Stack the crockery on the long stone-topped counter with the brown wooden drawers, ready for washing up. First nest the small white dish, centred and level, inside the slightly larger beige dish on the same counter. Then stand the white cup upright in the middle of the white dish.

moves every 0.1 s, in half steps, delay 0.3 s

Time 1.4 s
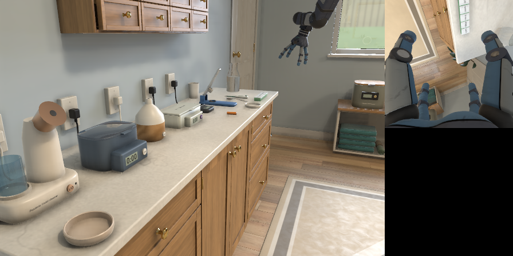C517 R655533727476595519490479597150t500414647i586500647m500586647r414500647e663478663

hold
R500504500
R500514500e500514500
R500528500e500528500
R500542500e500536504
R500552500e498542504
R500556502e498544502
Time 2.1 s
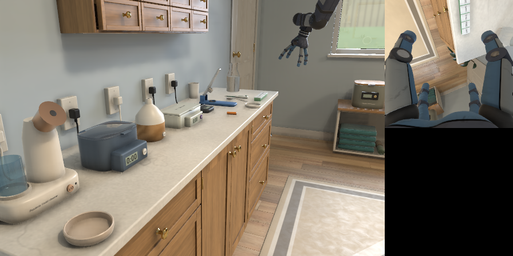C517 R655535727476595518490479597150t500414647i586500647m500586647r414500647e663479662

R500554502e498544500
R500552504e498544500
R500548504e500544500
R500548504e500544500
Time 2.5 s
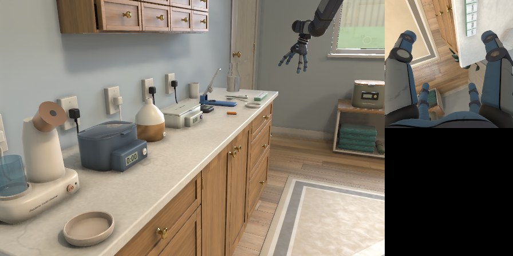C517 R656546727477596518490480597150t500414647i586500647m500586647r414500647e662488663

R500550504e500544500
R500550504e500544500
R500550504e500544500
R500546504e500544500
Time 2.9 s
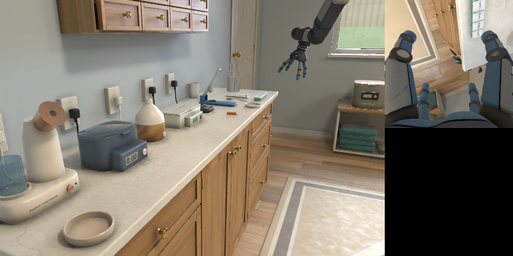C517 R656556727476596518490479597150t500414647i586500647m500586647r414500647e662498663

R500536504e502544498
R500518502e502526498
Re500508498
hold
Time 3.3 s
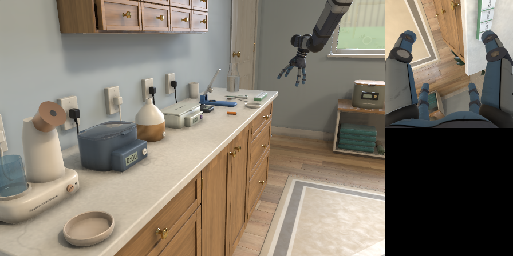C517 R655565727476595518490479597150t500414647i586500647m500586647r414500647e662508663

hold
hold
R498502498
R483502486500498498500t500504500i496500500m500496500r504500500
R466502473498498496500t500507500i493500500m500493500r507500500
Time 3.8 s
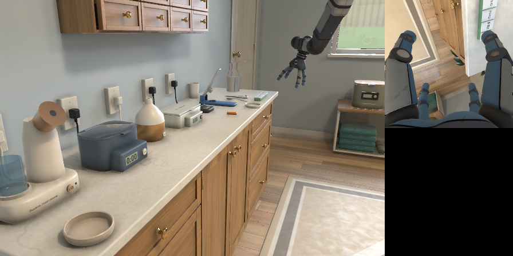C517 R655566727476595518490479597150t500414647i586500647m500586647r414500647e663511662

R455502460499498494500t500510500i490500500m500490500r510500500
R442502453499498492500t500510500i490500500m500490500r510500500
R427506439497498492500t500509500i490500500m500490500r510500500
R418510432495500492500t500506500i490500500m500490500r510500500
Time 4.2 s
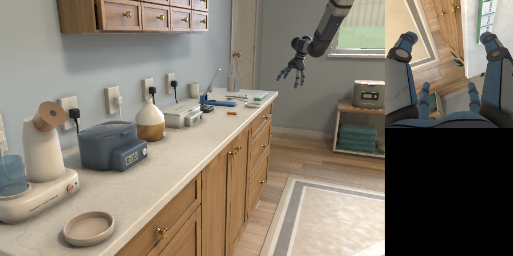C517 R652567725477596517489480597147t500418647i581500647m500581647r419500647e662515656

R418510432493500493500t500505500i489500500m500489500r511500500
R420508433493502491500t500505500i496500500m500496500r504500500
R417506434493502491500t500507500i496500500m500496500r504500500
R418504432491502489500t500499500i496500500m500496500r504500500
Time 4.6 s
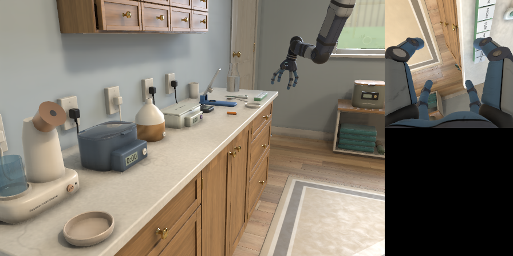C517 R637568713484598515486483598123t500430647i569500647m500569647r431500647e661522641

R415500434491502489500t500509501i479500499m500479499r521500499
R417498434491502493500t500499500i499500500m500499500r501500500
R417498434490500497500t500502499
R418498432490496497500t500501499i508500500m500508500r492500500
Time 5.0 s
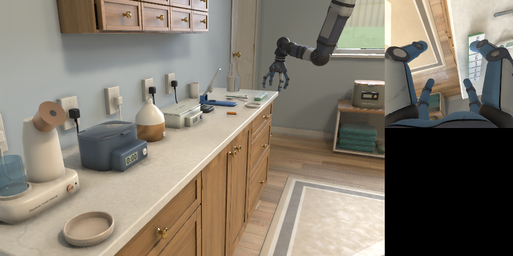C517 R620570698492599509486490599111t500436647i562500647m500562647r438500647e658523636

R415500434492494497500t500502499i504500499m500504499r496500499
R417504434494492495500t500501500
R423508437494490497500
R440520451496490500500
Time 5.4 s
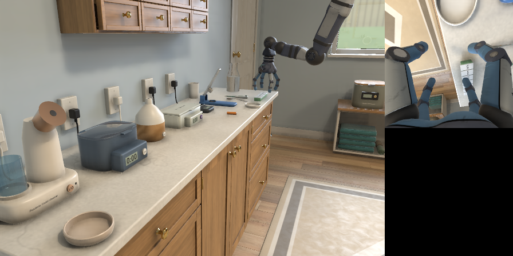C517 R603570683497600504486496599105t500438647i559500647m500559647r441500647e651522635

R461528466498492500500
R479520484
hold
hold
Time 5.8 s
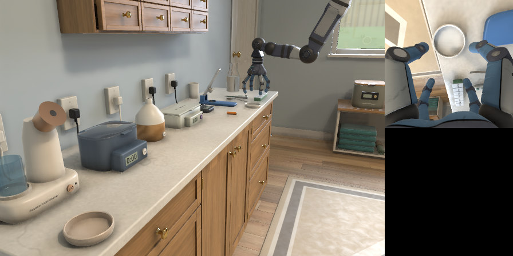C517 R587572670500600501479499598106t500439647i561500646m500561646r439500646e642519633

hold
R497522488500496500500
R496542478500494500500
R498552482
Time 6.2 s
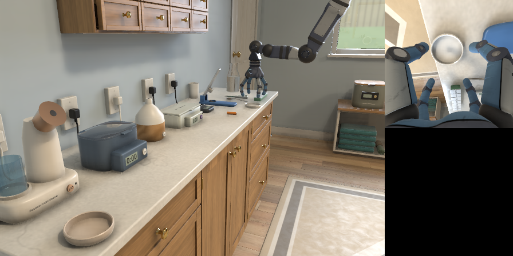C517 R584574668500600500477500597106t500439647i561500646m500561646r439500646e641519633

R499548494500498500500
R500538500
R500526500
R500514500
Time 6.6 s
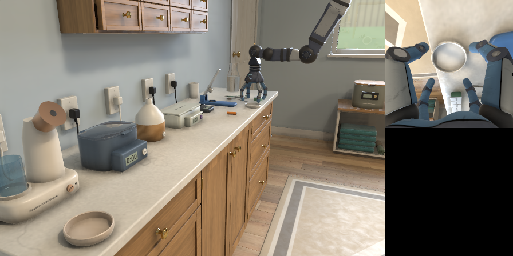C517 R584582665500600500475500597106t500439647i561500646m500561646r439500646e642520631

hold
hold
hold
Rt500504500i496500500m500496500r504500500
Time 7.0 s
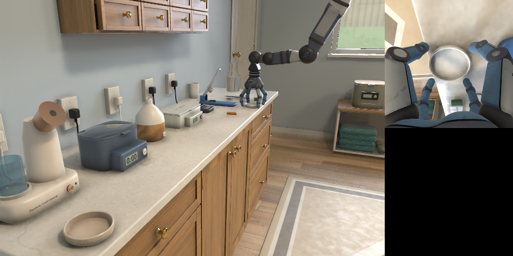C517 R584588665500600500474500597106t500439647i561500646m500561646r439500646e641519632

R498500500t500502500
Rt500506500i491500500m500491500r509500500
Rt500501500i498500500m500498500r502500500
Rt500499500i498500500m500498500r502500500
Rt500501500i501500500m500501500r499500500
Ri498500500m500498500r502500500
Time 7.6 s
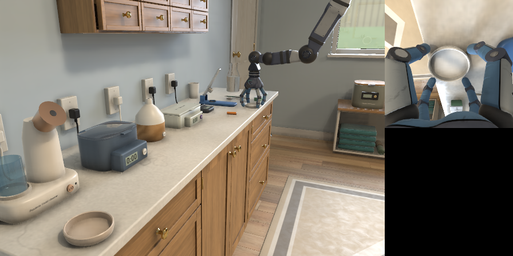C517 R583588665500600500474500597096t500443647i555500646m500555646r445500646e641519632

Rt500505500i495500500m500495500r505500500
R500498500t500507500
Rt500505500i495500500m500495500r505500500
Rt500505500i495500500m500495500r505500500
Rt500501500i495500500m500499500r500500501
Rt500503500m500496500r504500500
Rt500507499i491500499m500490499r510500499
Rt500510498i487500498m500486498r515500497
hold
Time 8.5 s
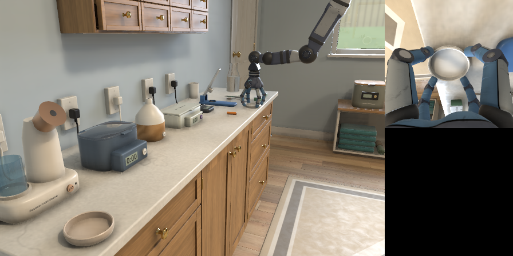C517 R583588665500600500474500597084t500450647i549500647m500550646r450500647e641519632

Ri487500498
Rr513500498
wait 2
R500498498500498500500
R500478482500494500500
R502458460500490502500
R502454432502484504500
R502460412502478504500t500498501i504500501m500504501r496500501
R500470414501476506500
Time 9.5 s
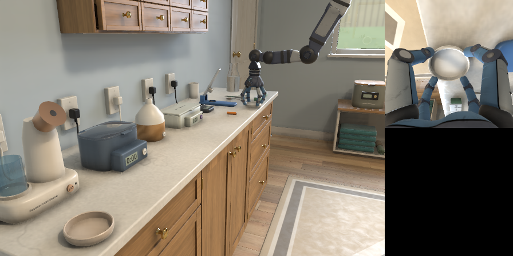C517 R583584662500600500472500596076t500454646i546500646m500546646r454500646e642520631

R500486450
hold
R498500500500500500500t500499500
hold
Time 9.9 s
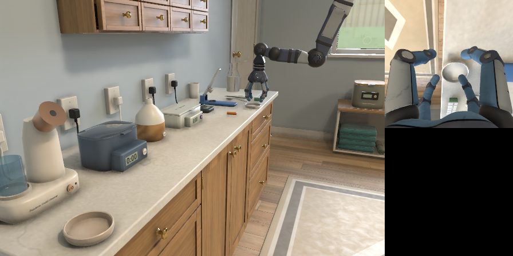C517 R584577645495600502457496590072t500456646i544500646m500544646r457500646e648523623

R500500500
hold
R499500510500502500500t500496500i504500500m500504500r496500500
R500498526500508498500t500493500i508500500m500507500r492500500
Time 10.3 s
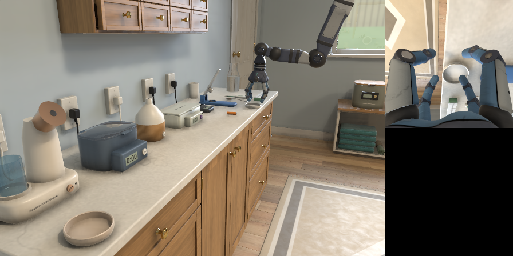C517 R583577645495600502457496590075t500455646i545500646m500545646r455500646e649524622

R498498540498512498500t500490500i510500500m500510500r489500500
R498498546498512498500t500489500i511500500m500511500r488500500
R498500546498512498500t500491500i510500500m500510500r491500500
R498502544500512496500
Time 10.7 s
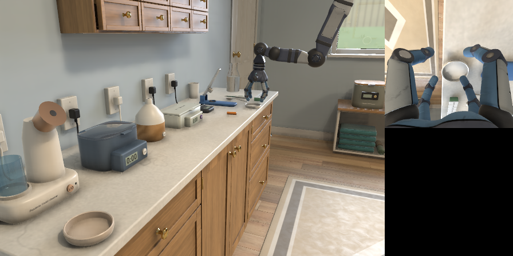C517 R584577649496600502461497592084t500450646i550500646m500550646r450500646e648523623

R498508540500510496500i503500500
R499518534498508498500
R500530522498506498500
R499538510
